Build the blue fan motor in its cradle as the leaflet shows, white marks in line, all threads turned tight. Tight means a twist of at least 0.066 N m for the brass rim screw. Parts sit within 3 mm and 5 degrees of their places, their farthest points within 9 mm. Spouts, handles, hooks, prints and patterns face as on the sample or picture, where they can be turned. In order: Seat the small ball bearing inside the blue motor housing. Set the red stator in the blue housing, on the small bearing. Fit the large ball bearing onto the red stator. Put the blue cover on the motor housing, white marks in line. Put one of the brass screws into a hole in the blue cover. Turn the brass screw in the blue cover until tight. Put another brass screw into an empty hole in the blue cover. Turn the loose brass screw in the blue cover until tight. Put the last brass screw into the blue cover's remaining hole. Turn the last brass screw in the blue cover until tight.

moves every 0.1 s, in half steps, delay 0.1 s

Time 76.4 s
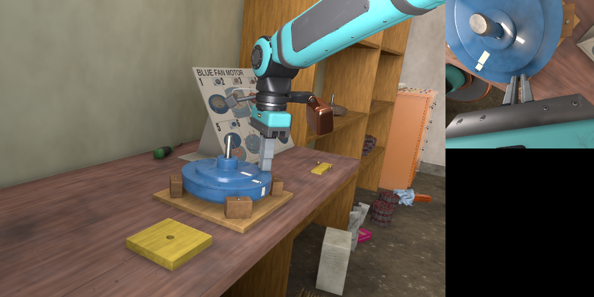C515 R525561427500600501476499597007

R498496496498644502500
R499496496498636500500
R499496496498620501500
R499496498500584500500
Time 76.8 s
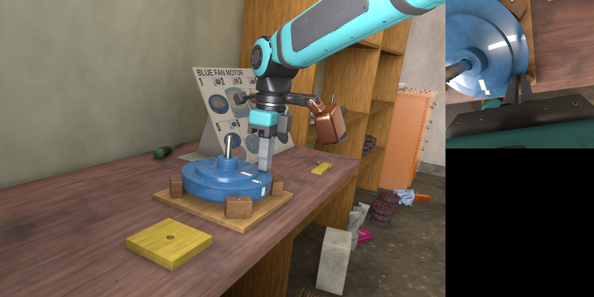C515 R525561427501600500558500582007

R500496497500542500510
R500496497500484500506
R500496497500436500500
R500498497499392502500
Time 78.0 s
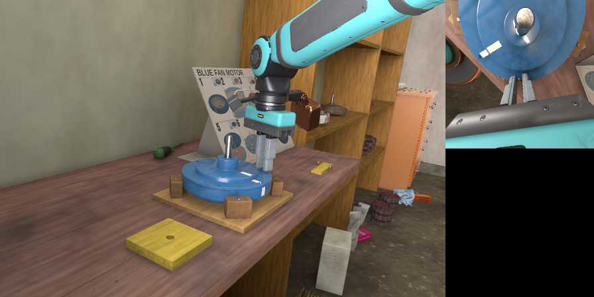C515 R525561427500600500435500576013

R500496497500342500500
R501496497500344500500
R501498497500344500500
R502498498500344500500
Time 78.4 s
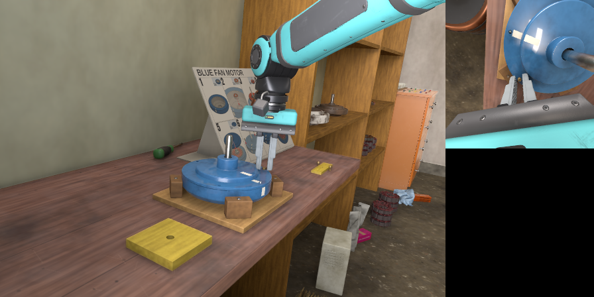C515 R525560427501600500400501503013

R502498498500342500500
R501498498500342500500
R501498498499342502500
R500498497499344502500
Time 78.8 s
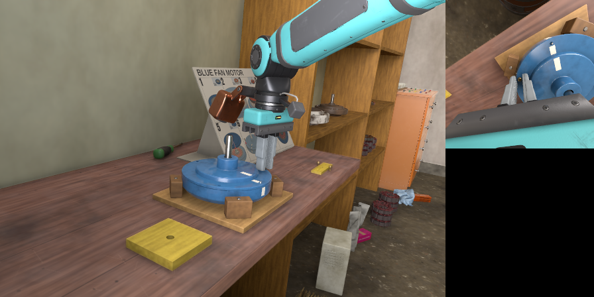C515 R525560427501600500431501427013

R500498497498344501500
R501496497500344500500
R501496498500342500500
R500496498500342500500
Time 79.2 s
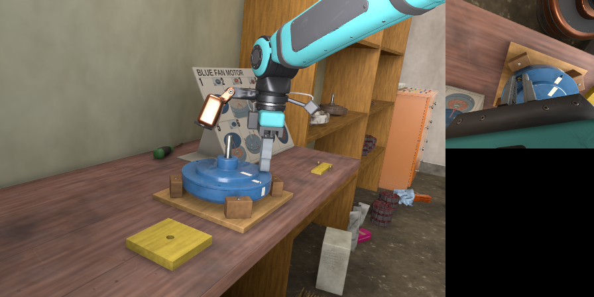C515 R525561427500600500497500400013

R500498498500342500500
R501498498500344500500
R501498498500346500500
R500498497499356499500
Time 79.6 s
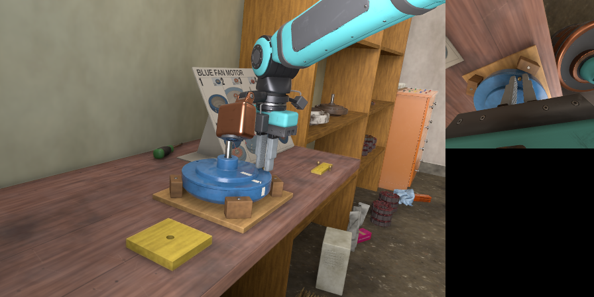C515 R525560427500600500579501439013

R501498497499372498500
R499498498499410498500
R500498498500448500500
hold
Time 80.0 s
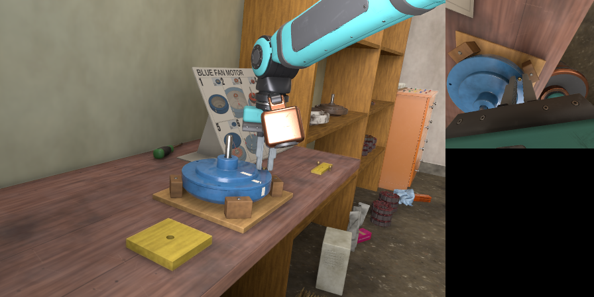C515 R525560427500600500600500499013

hold
hold
hold
R502496498500534500487
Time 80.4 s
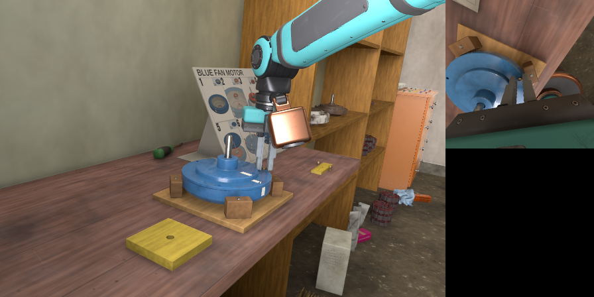C515 R525561427500600500600500504013

R502496498500568500500
R502496498500604500500
R500496498500626500500
R500498498500638500500
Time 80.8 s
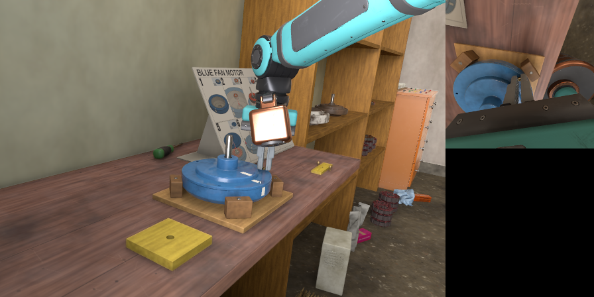C515 R525560427500600500598500478006

R501498497500642500500
R501498497500644500500
R500498497501646501500
R500498497502646501500
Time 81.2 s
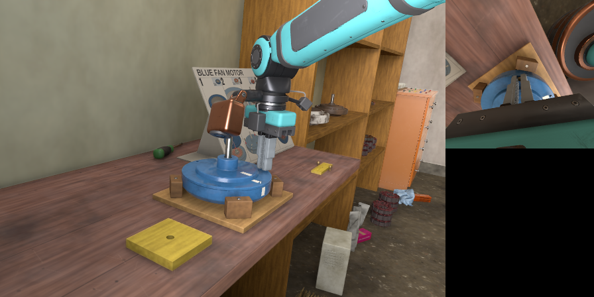C515 R525560427500600499557499418006

R501498498502646501500
R501498496502646500500
R500498496500646500500
R501498496500646500500
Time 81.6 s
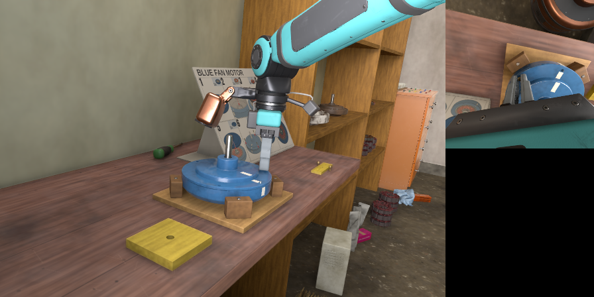C515 R525560427500600500473500404006

R501498497500646500500
R501498497500646500500
R500498497500646500500
R501498496501646498500
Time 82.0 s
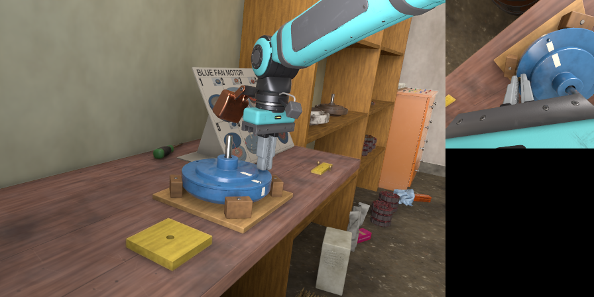C515 R525560427500600500418500442006

R500498496501646498500
R501498496500646498500
R500498496500646500500
R499498496500646500500
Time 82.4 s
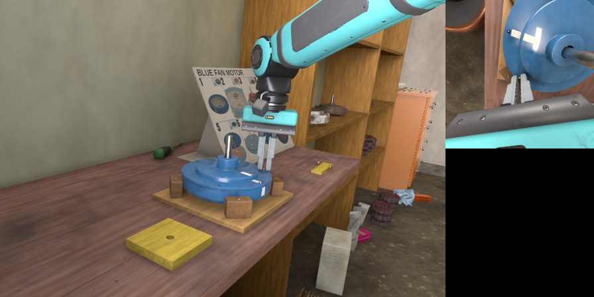C515 R525560427500600500403500526006

R500498496500646500500
R500498496500646500500
R500498497500646500500
R500496497500646500500
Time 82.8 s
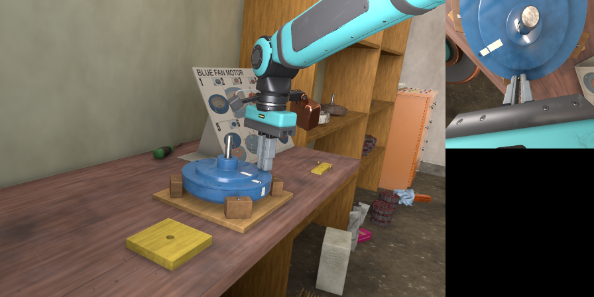C515 R525560427500600501449500586006

R499496497499646502500
R499496496500646502500
R500496496500644502500
R499496496500636500500
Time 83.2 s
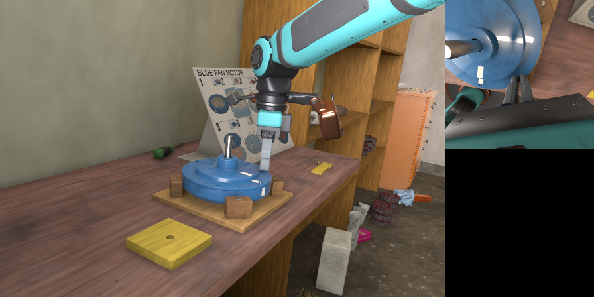C515 R525561427500600501525499597006

R499496496498620501500
R499496498498584501500
R500496497498542501510
R500496497499486501506
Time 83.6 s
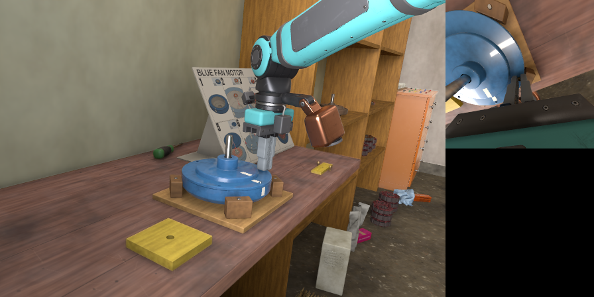C515 R525561427500600500575499566006

R500498497500436500500
R500498497500392500500
R500498497500366500500
R500498497500352500500
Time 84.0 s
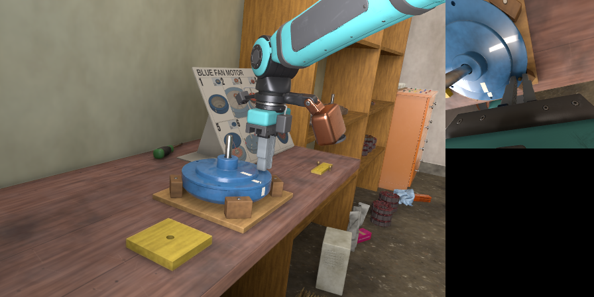C515 R525560427500600500550500586012

R501498497500346500500
R501498498500344500500
R500498498502344500500
R500496498502344500500
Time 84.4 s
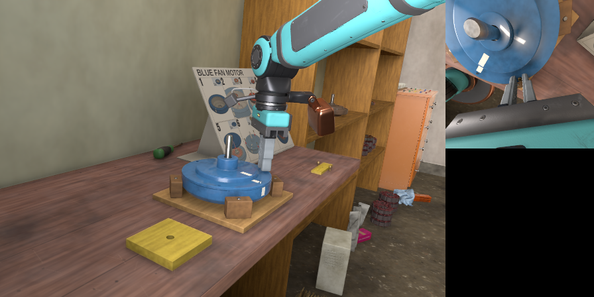C515 R525561427500600499472501596012

R501496498502342501500
R501496498500342500500
R500498497500342500500
R501498497500344500500
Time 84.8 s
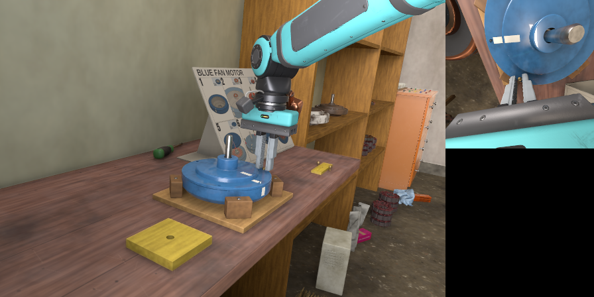C515 R525560427500600500410500543012

R501498497500344500500
R502498498500344500500
R500498498500342502500
R501498498499342502500
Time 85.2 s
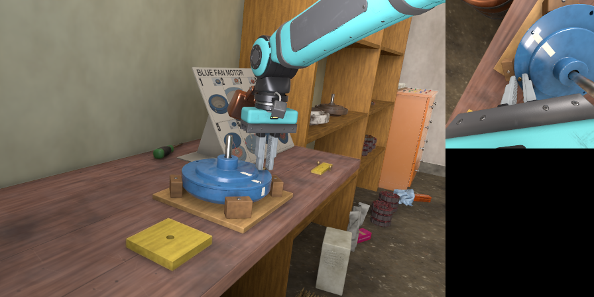C515 R525560427501600500407501462012

R501496498499342502500
R500496497500344500500
R500496497500344500500
R501498497500344500500
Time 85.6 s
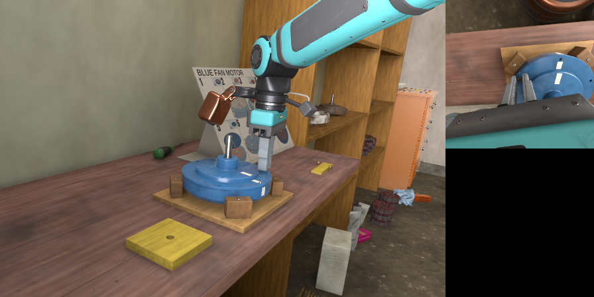C515 R525560427500600500466500406012

R501498498500342500500
R502498498500342500500
R500498498500342500500
R501498498500344500500
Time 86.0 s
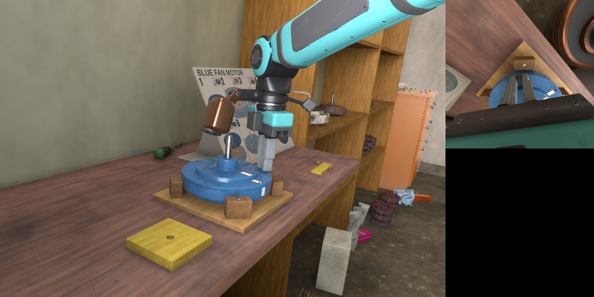C515 R525560427500600500548500412012

R499498497498346499500
R500498497499356499500
R501498497499372498500
R499498498500410500500
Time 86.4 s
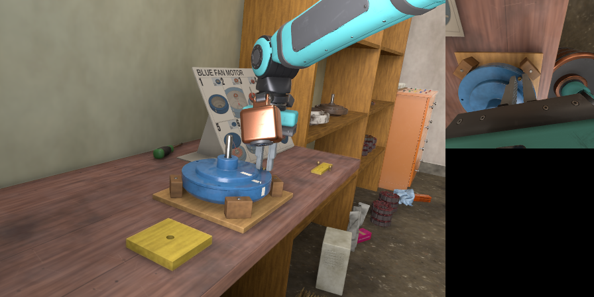C515 R525560427500600500594500465012

R500496498500448500500
hold
hold
hold
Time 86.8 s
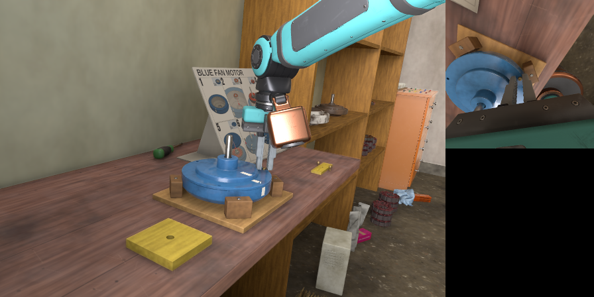C515 R525560427500600500600500504012

R502498498
hold
R502498498500506500487
R500498498500532500500
R500498498500566500500
R500498498500602500500
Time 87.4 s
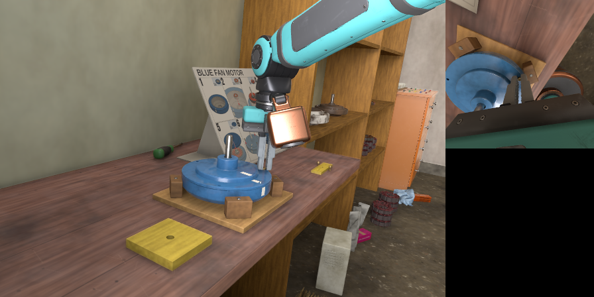C515 R525560427500600500600500501006

R500498498500624500500
R500498498500638500500
R501498497500642500500
R501498497500646500500
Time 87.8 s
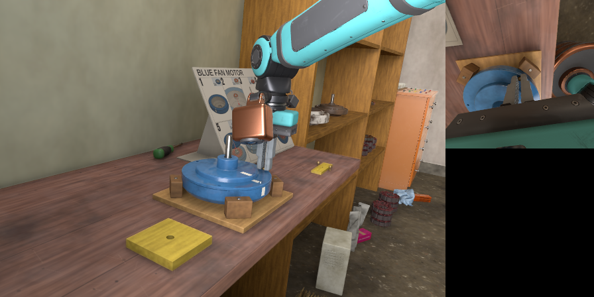C515 R525560427500600500584500445006

R500498497501646501500
R499498497502646501500
R501498498502646501500
R500498498502646500500
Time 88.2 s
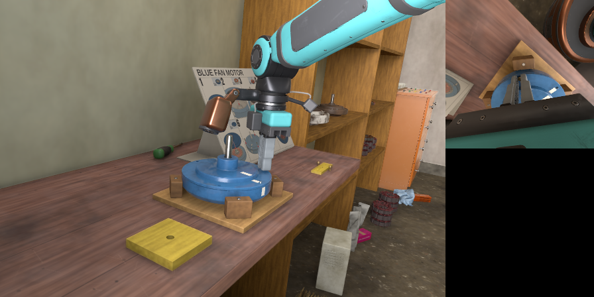C515 R525560427500600499521499402006

R500498496502646500500
R502498498502646500500
R501498497502646499500
R501498497500646500500
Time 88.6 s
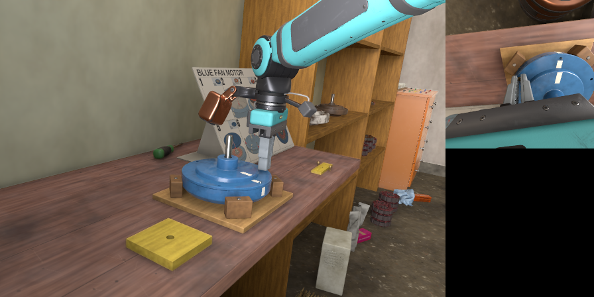C515 R525560427500600500455500411006

R500498497500646500500
R501498496500646500500
R500496496500646500500
R501496496500646500500
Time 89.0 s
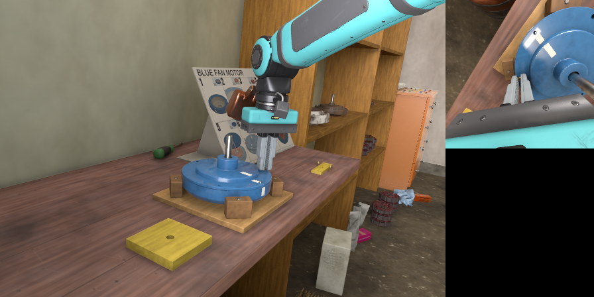C515 R525561427500600500403500478006

R500496496500646500500
R499496496500646500500
R500496496500646500500
R500496496500646500500
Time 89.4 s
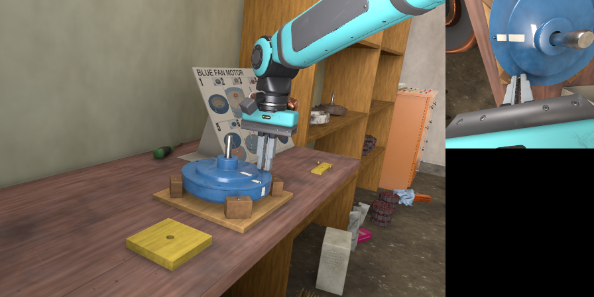C515 R525561427500600500410500544006

R500496497500646500500
R500496497500646500500
R499496497500646500500
R499496496500646502500
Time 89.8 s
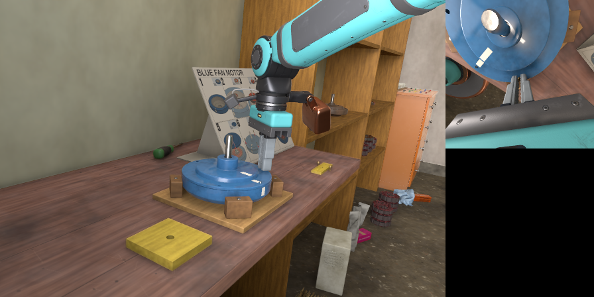C515 R525561427500600501477500597006

R500496496500644502500
R499496496500634502500
R499496498498620501500
R501496497498584501500
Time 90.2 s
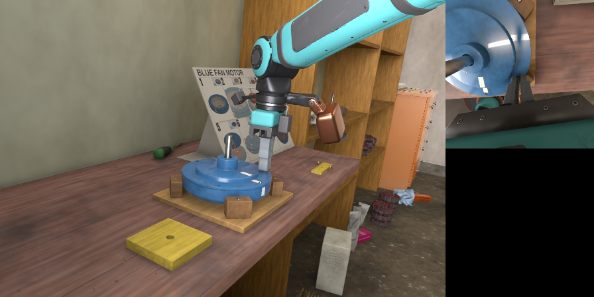C515 R525561427500600501543499590006

R500496497498542501510
R500496497499484501506
R500496497500436500500
R500498497500394500500
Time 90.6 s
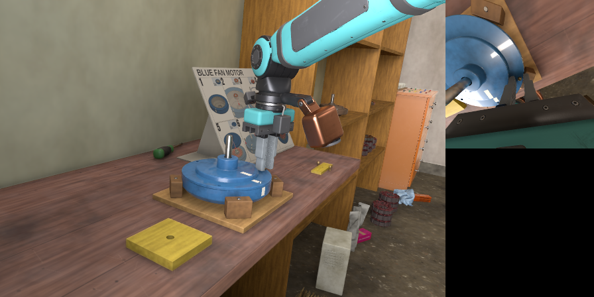C515 R525560427500600500575500566012

R500498497500366500500
R500498497500352500500
R501498497500346500500
R500498498500344500500
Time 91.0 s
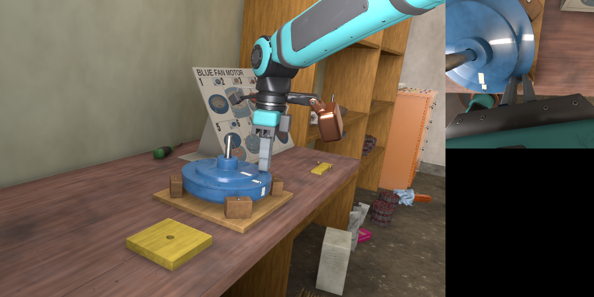C515 R525560427500600500523500597012

R500498498502344500500
R500496498502342500500
R501496498502342501500
R501496498500342500500
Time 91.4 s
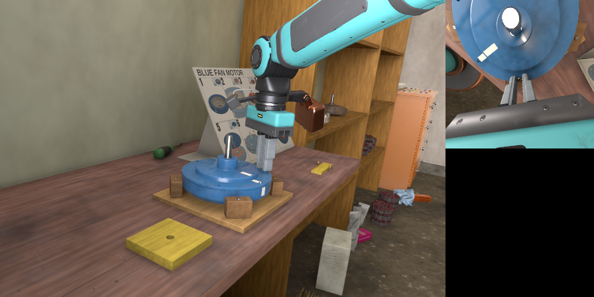C515 R525561427500600500453500588012

R500498497500344500500
R501498497500344500500
R501498497500344500500
R502498498500342502500
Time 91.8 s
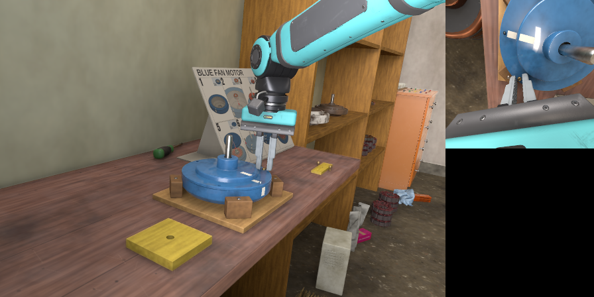C515 R525560427500600500401501513012

R500498498500342502500
R501498498499342502500
R501496498500344500500
R500496497500344500500
